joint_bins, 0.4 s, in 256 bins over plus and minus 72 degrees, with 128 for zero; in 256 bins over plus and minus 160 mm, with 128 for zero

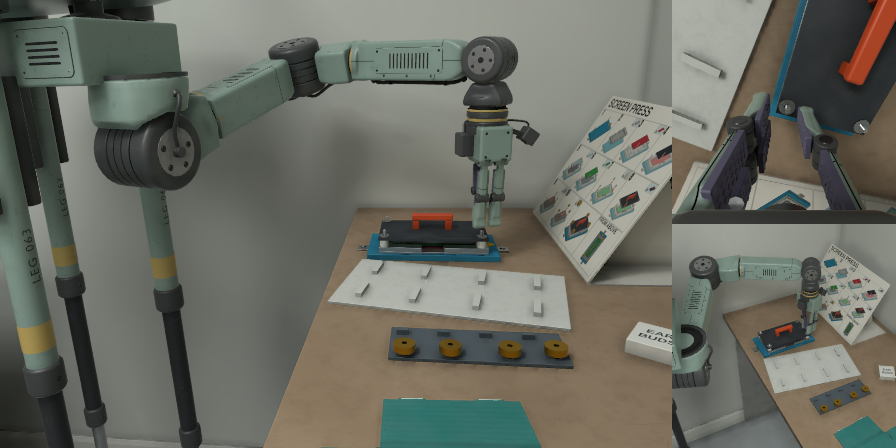R joints -82 106 89 97 74 89 -45, 665 272 82, 0 0 -100, -48 88 0, 24. Torso joints 605. Base. Camera 762 -627 339, -36 89 -29, 93 36 -4

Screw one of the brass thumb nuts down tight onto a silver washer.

134 133 124 139 122 127 77 71 128 128 128 128
